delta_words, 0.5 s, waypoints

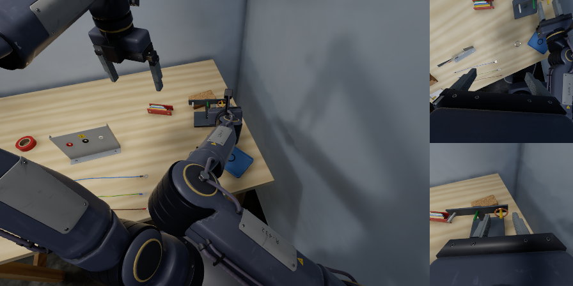R 29 591 581, -4 47 88, 100 0 5, 49. L -190 345 428, 0 100 0, 96 0 -28, 110. Camera 705, 0 82 58, 100 0 0

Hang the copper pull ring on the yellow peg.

R right 3 up 31 near 58 L right 0 tipaway 0
